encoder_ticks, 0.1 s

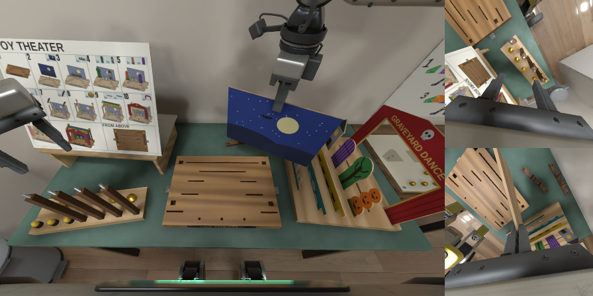R joints 114 36 -105 103 -71 86 1, 428 -130 293, 0 0 -100, 89 -46 0, 3. L joints 144 87 -127 132 -77 101 -89, 289 330 286, 0 0 -100, -71 70 0, 60. Torso joints 425. Base. Head 0 52. Camera 115 0 531, 61 0 -79, 0 -100 0
3345,2453,855,3214,1240,3023,2057,3,3688,3037,599,3554,1175,3193,1035,60,425,0,0,2048,2049,2640

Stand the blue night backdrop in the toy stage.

3302,2357,869,3170,1220,3000,1998,0,3688,3037,599,3553,1175,3193,1034,60,425,0,0,2048,2048,2640
